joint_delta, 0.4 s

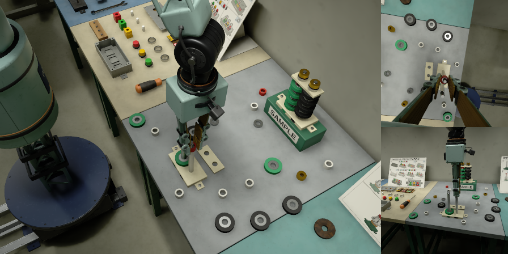R joints 53 41 116 -5 25 -138, 427 -550 166, -5 0 -100, -100 -1 5, 25. Torso joints 227. Camera 159 -1014 970, 29 52 -81, 87 -49 0

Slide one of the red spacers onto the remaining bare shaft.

R512550514549422444491
